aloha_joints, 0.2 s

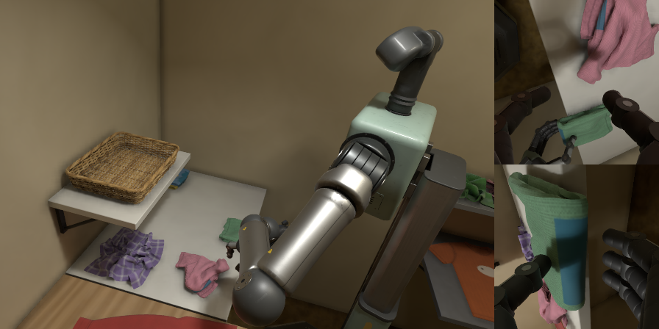R joints 2 30 -81 84 43 -10 -144, 383 -48 808, 79 38 -48, -46 -15 -88, 50, tips 0 -34 145, 23 33 147, 0 33 147, -23 33 147. L joints 15 67 -61 134 -41 -55 -60, 333 222 954, 35 -11 -93, 94 7 34, 51, tips 0 35 145, 23 -102 129, 0 -33 147, -23 -102 129. Torso joints 934. Base. Camera 6 926 1833, 38 -76 -53, -85 -51 13
[0.268, 1.167, -1.067, 2.335, -0.715, -0.955, -1.048, 0.40, 0.000, 0.035, 0.145, 0.023, -0.102, 0.129, 0.000, -0.033, 0.147, -0.023, -0.102, 0.129, 0.029, 0.520, -1.406, 1.464, 0.750, -0.168, -2.512, 0.40, 0.000, -0.034, 0.145, 0.023, 0.033, 0.147, 0.000, 0.033, 0.147, -0.023, 0.033, 0.147, 0.934, 0.000, 0.000, 0.000]

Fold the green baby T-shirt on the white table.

[0.268, 1.167, -1.067, 2.335, -0.715, -0.955, -1.048, 0.40, 0.000, 0.035, 0.145, 0.023, -0.102, 0.129, 0.000, -0.034, 0.146, -0.023, -0.102, 0.129, 0.031, 0.508, -1.406, 1.443, 0.759, -0.147, -2.511, 0.40, 0.000, -0.034, 0.145, 0.023, 0.033, 0.147, 0.000, 0.033, 0.147, -0.023, 0.034, 0.147, 0.934, 0.000, 0.000, 0.000]
